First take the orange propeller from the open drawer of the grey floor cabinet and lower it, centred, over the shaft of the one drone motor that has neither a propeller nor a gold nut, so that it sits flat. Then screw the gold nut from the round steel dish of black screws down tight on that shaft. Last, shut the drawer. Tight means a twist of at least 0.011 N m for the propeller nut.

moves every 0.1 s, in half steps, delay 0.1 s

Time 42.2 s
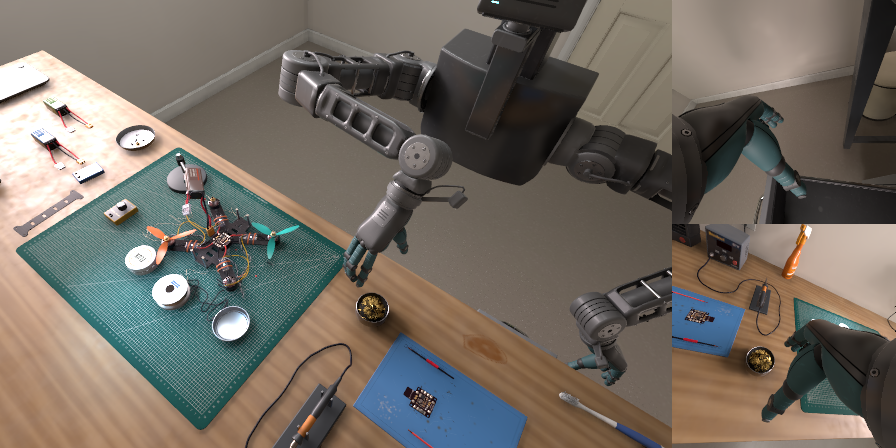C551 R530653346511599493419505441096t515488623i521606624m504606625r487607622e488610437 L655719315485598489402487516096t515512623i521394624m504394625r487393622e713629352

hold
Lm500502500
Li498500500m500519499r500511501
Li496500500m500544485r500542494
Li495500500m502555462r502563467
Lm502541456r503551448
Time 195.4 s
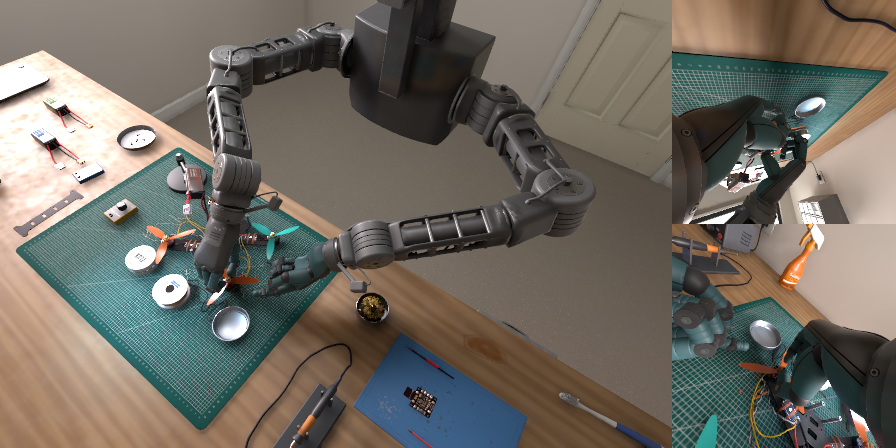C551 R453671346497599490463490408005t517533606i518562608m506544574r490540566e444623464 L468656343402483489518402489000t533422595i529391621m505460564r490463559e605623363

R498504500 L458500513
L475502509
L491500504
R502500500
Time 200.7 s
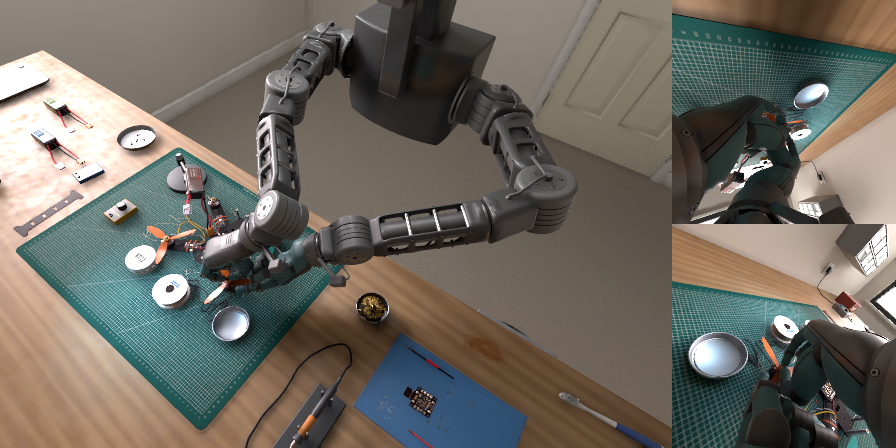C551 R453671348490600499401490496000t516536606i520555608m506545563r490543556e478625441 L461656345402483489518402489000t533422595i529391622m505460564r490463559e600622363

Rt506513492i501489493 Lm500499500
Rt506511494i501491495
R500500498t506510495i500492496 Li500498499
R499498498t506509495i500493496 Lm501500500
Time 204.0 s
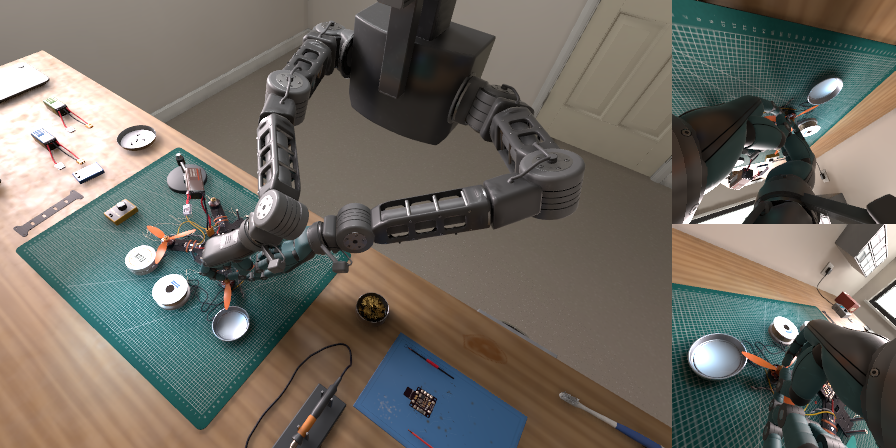C551 R453671347490600499401490496000t516536606i519555608m506545562r490543555e478625441 L463656352402483489519402489000t533422595i529389621m505460564r490463559e600613365

L500500502
Li499500500
hold
R500506500t505512494i502489494 L499502494
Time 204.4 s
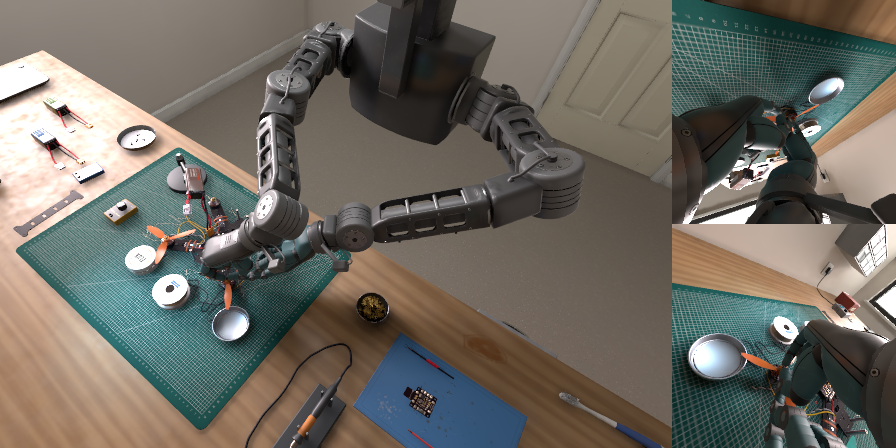C551 R453671347490600499401490496000t516536606i519555608m506545562r490543555e478625441 L463656352402483489518402489000t533422595i529390621m505460564r490463559e600613365

R500504500t505511495i502490495 L497508485
R500502500t505510495 L494512474i500500501
R500500498i500491495 L487512468
Ri500492495 L482506473
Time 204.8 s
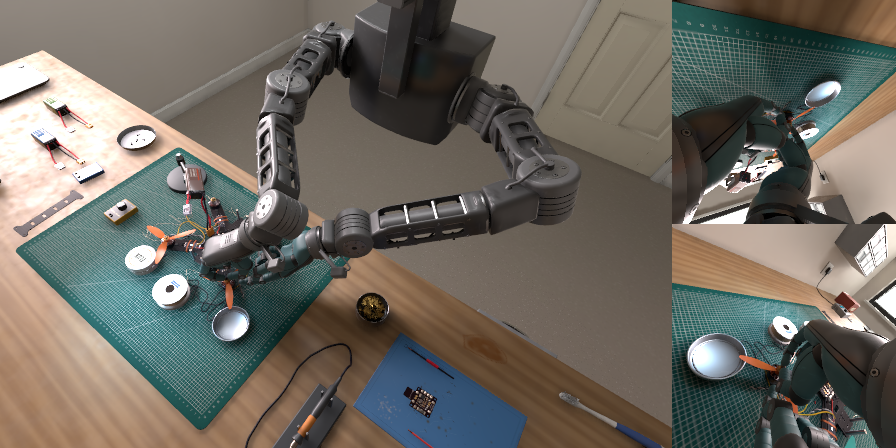C551 R452671348490600499401490496000t517536606i520554608m506545562r490543555e478625441 L461658348402483489518402489000t533422595i528389621m505460564r490463559e599619364

Rt504509495 L477502484i500501500
L484500498
Rt502509496i501493496 L496498507m500499501
L503496515
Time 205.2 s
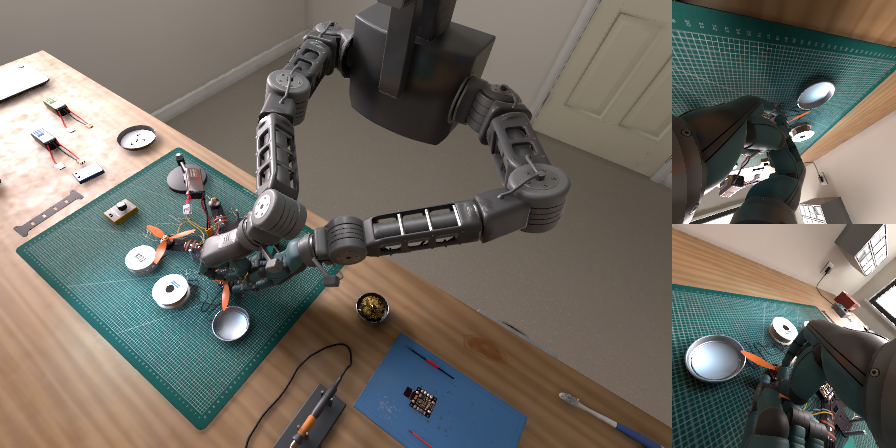C551 R452670348491600499401491496000t519536607i519554608m506545562r490543555e478625441 L459659346402483489518402489000t533422595i529390622m505460563r490463559e597621364

L504496517
L502498519
R504502499t502508495 L500500516
L501502513
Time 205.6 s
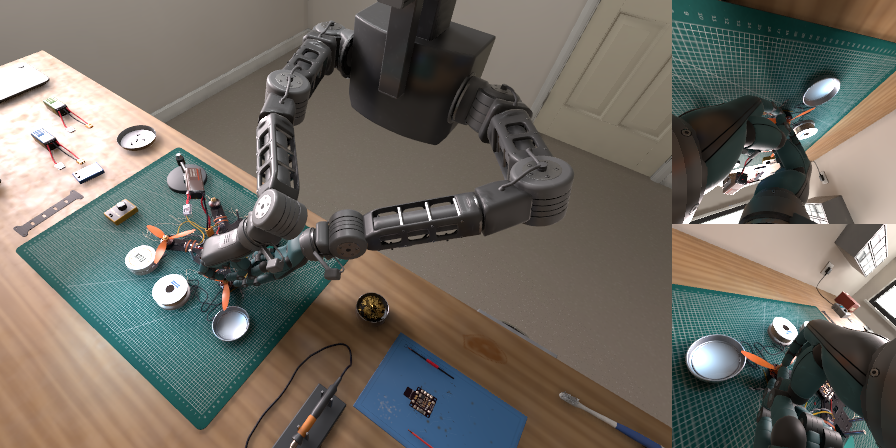C551 R452670347490600499401490496000t519537607i519555608m506545562r490543555e478625441 L459658350402483489518402489000t533422595i529390621m505459564r490463559e596616364

hold
hold
hold
Rt501505497i501495497 L510498502e511506498
Rt500501499i500499499 L521498505e523508497
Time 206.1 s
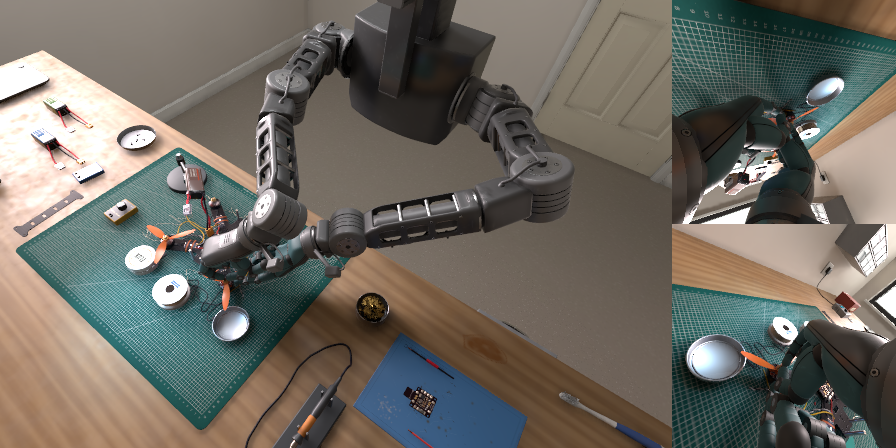C551 R452670347490600499401490496000t519537607i519555608m506545562r490543555e478625441 L459659351402483489518402489000t533422594i529390621m505459564r490463559e596615364

Rt500498500i500502500 L530498503e534516496
Rt500496500i499504500 L533500500i500501500e538512497
R502498499t500493501i499508500m500500501r500500501 L533502501
R500490500t500493501i499510499m500499506r500499505 L532498503
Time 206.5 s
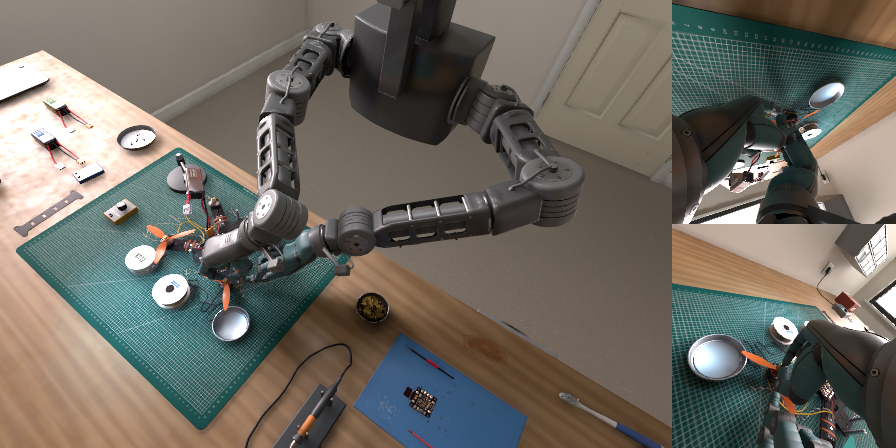C551 R453670347490600499401490496002t519534606i518558608m506545562r490543555e479625441 L465658351402483489519402489000t533422594i529391621m505459564r490463559e604617364

R500480502t499496500i499507499r500499506 L532498503
R498470501i500502500m500500506r500499505 L530498503
R500464500m500500506r500499505 L526498502
R500462500m500500505r500499504 L524496502
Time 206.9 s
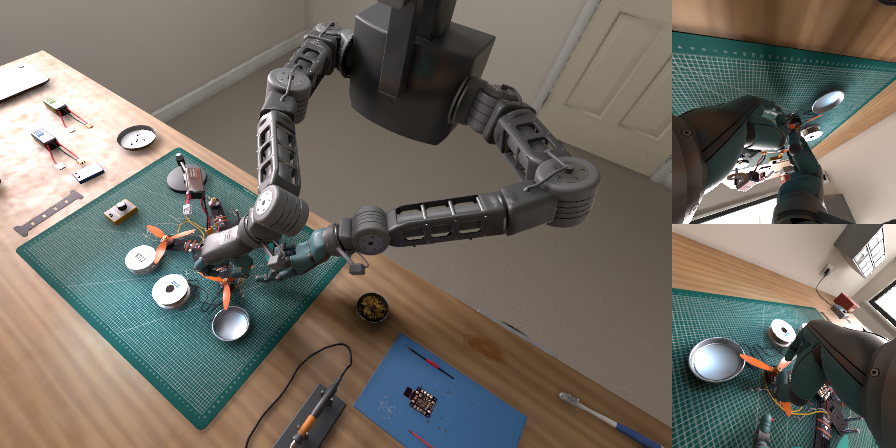C551 R453666347490600499401490496011t518529607i517566608m506544569r490542562e479622441 L471658352402483489519402489000t533422594i529391621m505459564r490463559e610617364

R500474500m500500504r500499504
Rm500500502 L506498501
hold
hold
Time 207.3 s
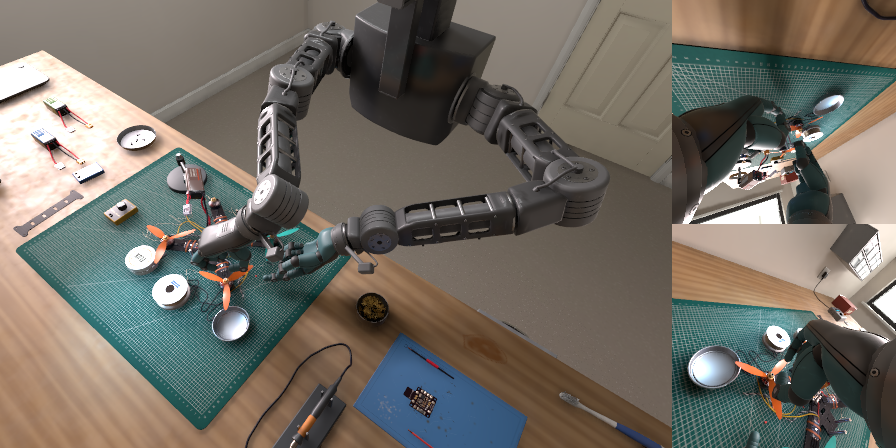C551 R453662347490600499401490496011t518529607i518565608m506544574r490540566e480621441 L474657352402483489519402489000t533422594i529391621m505459564r490463559e612617364

hold
E506500
E524503
E551507
E582512
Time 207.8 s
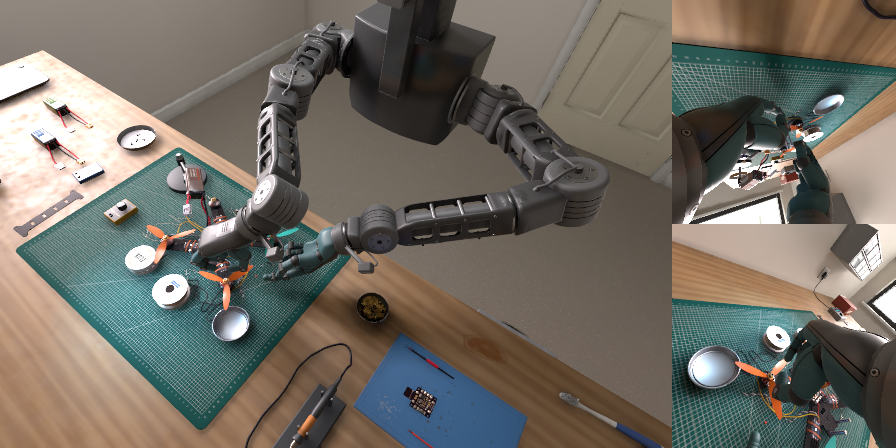C551 R453662347490600499401490496011t518529607i518565608m506544574r490540566e480621441 L474657352402483489519402489000t533422594i529391621m505459564r490463559e612617364

E612517
E638520
E658523
E670525
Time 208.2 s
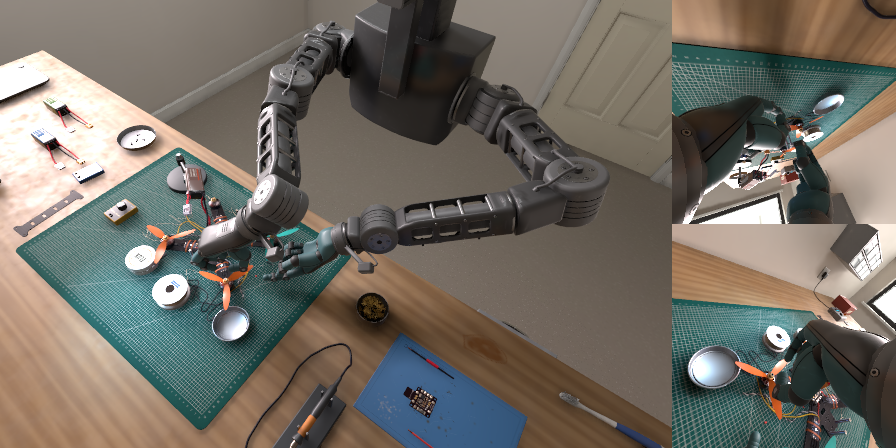C551 R453662347490600499401490496011t518529607i518565608m506544574r490540566e480621441 L474657352402483489519402489000t533422594i529391621m505459564r490463559e612617364

E674526
E670525
E657523
E637520
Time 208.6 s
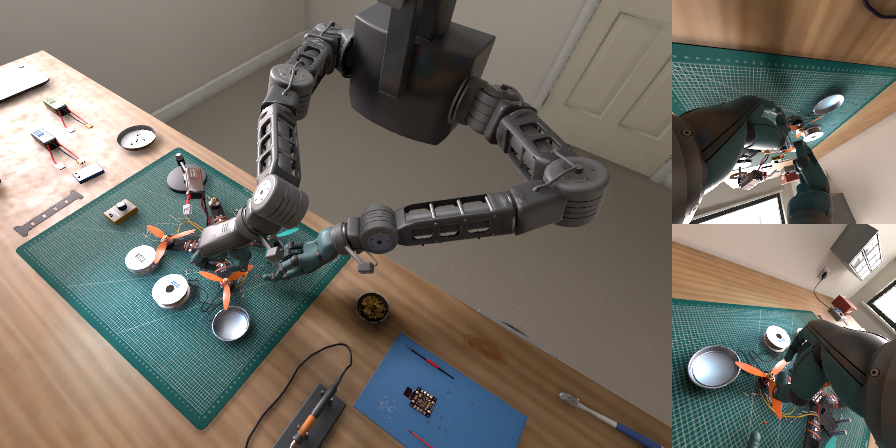C551 R453662347490600499401490496011t518529607i518565608m506544574r490540566e480621441 L474657352402483489519402489000t533422594i529391621m505459564r490463559e612617364

E610516
E578512
E545507
hold
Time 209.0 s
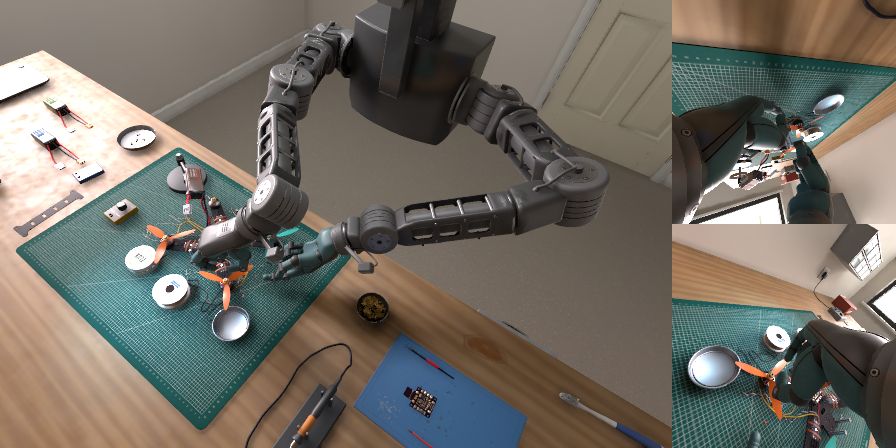C551 R453662347490600499401490496011t518529607i518565608m506544574r490540566e480621441 L474657352402483489519402489000t533422594i529391621m505459564r490463559e612617364

hold
hold
hold
hold
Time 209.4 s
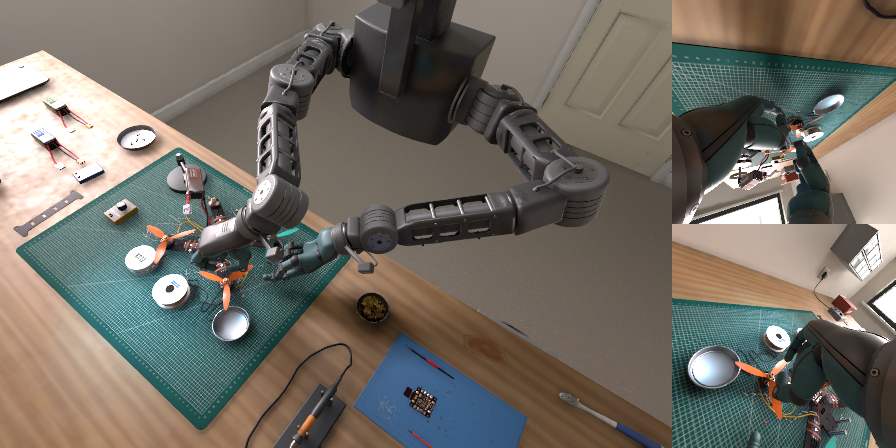C551 R453662347490600499401490496011t518529607i518565608m506544574r490540566e480621441 L474657352402483489519402489000t533422594i529391621m505459564r490463559e612617364

hold
R500486500 L513498499
R499468502 L529492498
R502448505497496501500 L546480498
R504438512495492502500 L555466497
R504436523492486504500 L568452496502498501500
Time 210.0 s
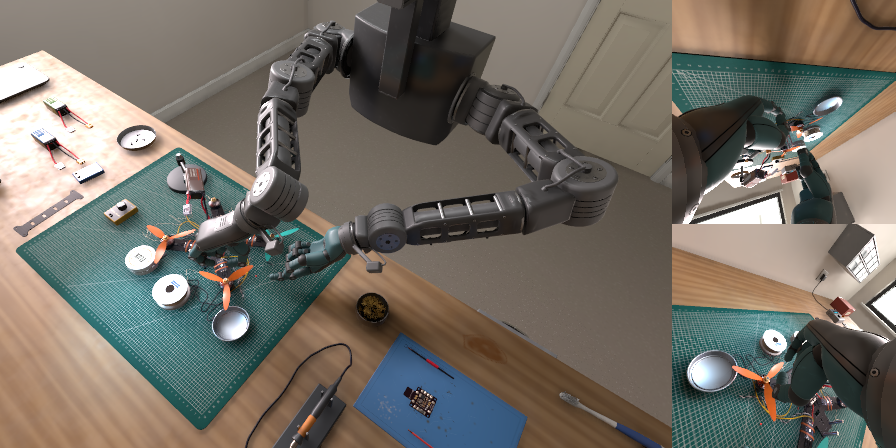C551 R453655348490599498401490494011t518529607i518565608m506544574r490540566e476616443 L481655352402483489519402489000t533422594i529391621m505459564r490463559e621618366

R508440531488480504500e406466550 L577446493506496502500
R512446541485474505500 L591450485513490505500
R516454549481470506500 L600464478521486508500
R516462555481466506500 L600480471526480512500
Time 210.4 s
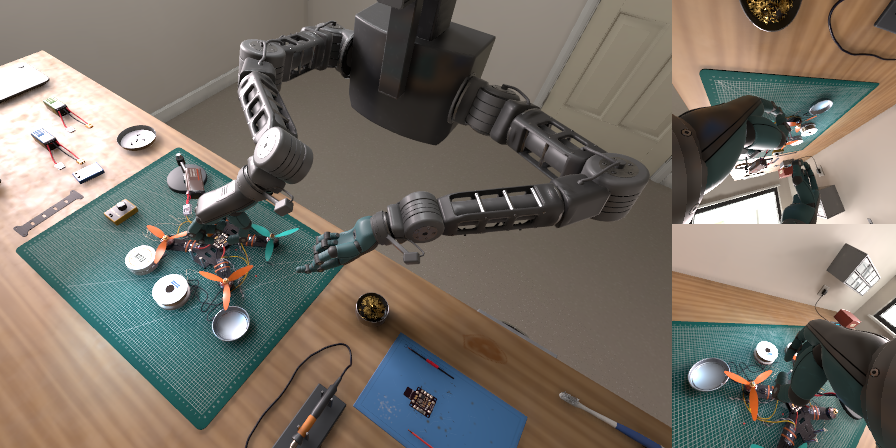C551 R454643354487598487403485481011t518529607i518565608m506544574r490540566e457609455 L497645349403482483521404484000t533422594i529391621m505459564r490463559e639620372

R516468555480464507500 L595496469529478513500
R516468555480464507500 L589504467529476513500
R516470553480464507500 L589506467530476511500
R516468553480466507500 L589506467532476512500
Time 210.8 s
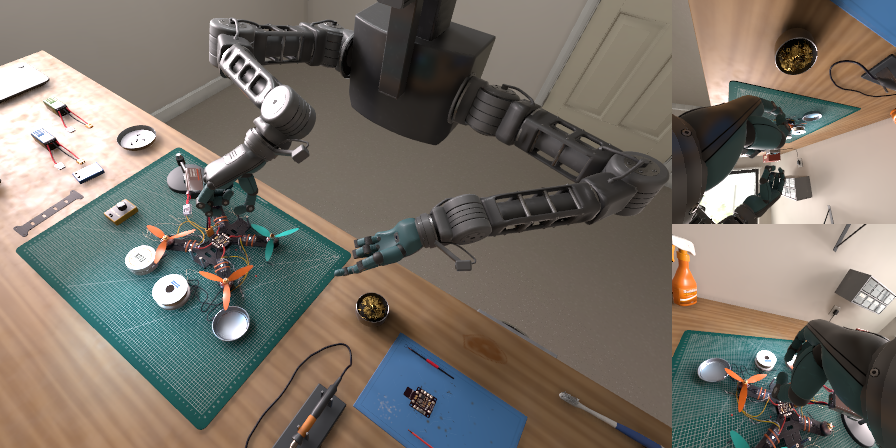C551 R457636365487594469411475461011t518529607i518565608m506544574r490540566e441607472 L517643342409479464533410470000t533422595i529391621m505459564r490463559e655627381

R516470553480466507500 L589504467532476512500
R514470552481466506500 L587504467529476513500
R513470552481464506500 L587504467529476513500
R513470552480464507500 L590504465532476512500e544526559
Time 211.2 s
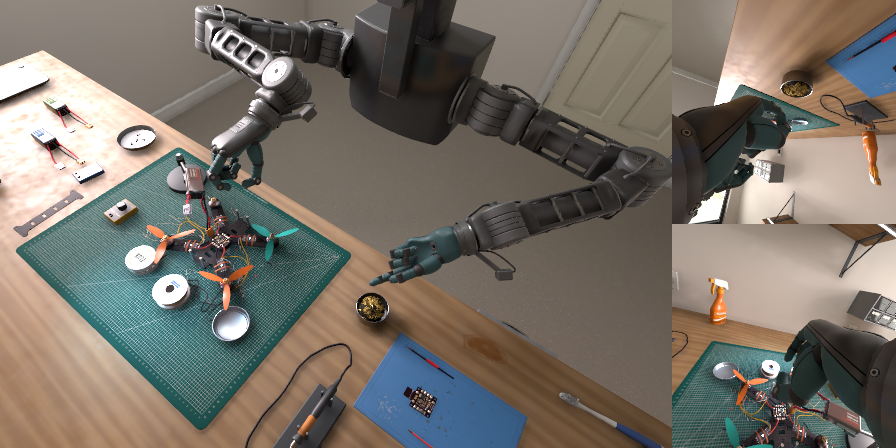C551 R460629375492588454424464445011t518529607i518565608m506544574r490540566e431609489 L535644334419481445546422458000t533422595i529391621m505459564r490463559e666632393

R514470552480466507500 L590502465532476512500e537528555
R513470552480466507500 L588502465529476513500e533530553
R511470551480466507500 L587504467529476513500
R507480537485476505500 L588504471532476512500
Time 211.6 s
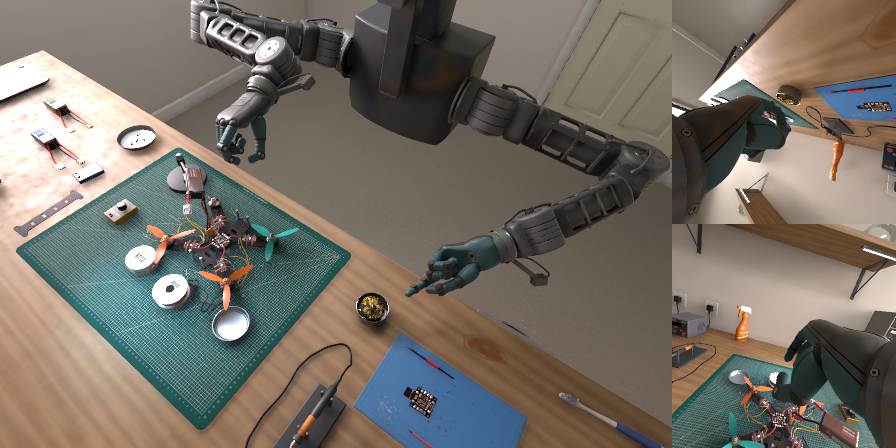C551 R463623385500580441441452435011t518529607i518565608m506544574r490540566e425613507 L553645327431489429560436452000t533422595i529391621m505459564r490463559e674637404

L586508475532476512500
L584512482530476511500
L579516493530476511500e520518555
L576522507530476511500
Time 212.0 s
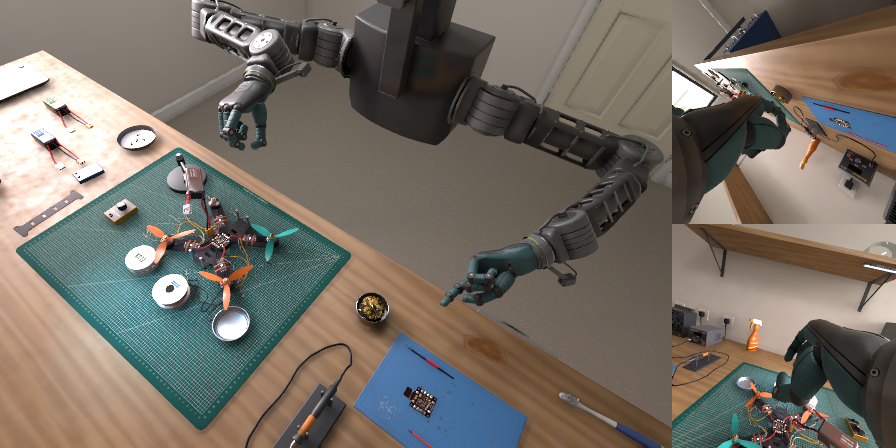C551 R464620388504577437447448433011t518529607i518565608m506544574r490540566e424614510 L571647322444501417573452451000t533422595i529391621m505459564r490463559e679640415

L573528515531476514500
L575530517531476514500
L574530519530476511500
L572528519530476511500
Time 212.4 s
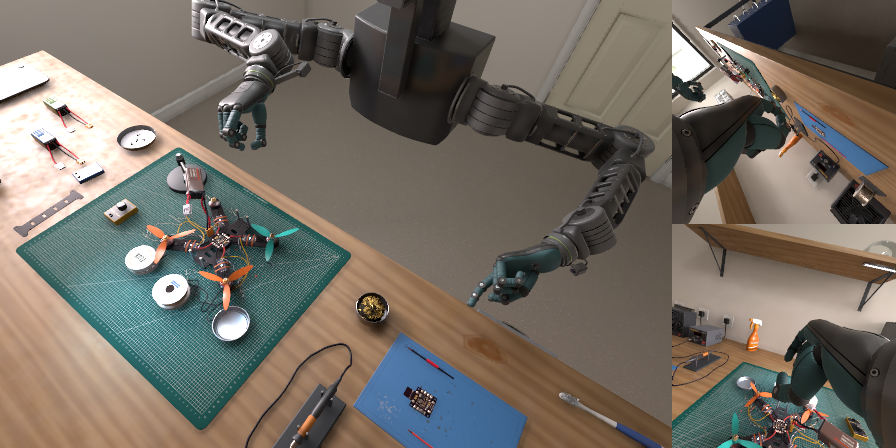C551 R464621388504578437447448433011t518529607i518565608m506544574r490540566e424614510 L587653324458515410584470456000t533422595i529391621m505459564r490463559e682642428

L572530519530476511500e509500561
L572528519531476514500
L574530519532476512500
L575530517532476512500
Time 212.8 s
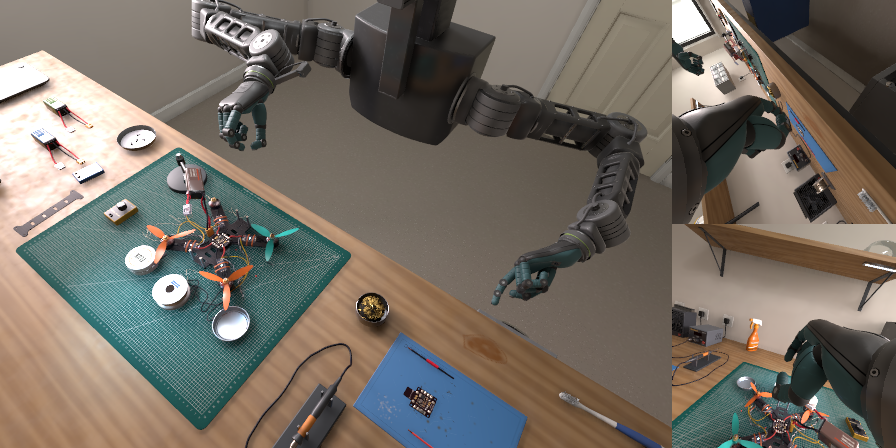C551 R464621388504578437447448433011t518529607i518565608m506544574r490540566e424614510 L602660328472532409593486466000t533422595i529391621m505459564r490463559e684641441

L575530515530476511500
L573528517529476513500e500492547
L573530517530476511500e499490542
L572534519532476512500
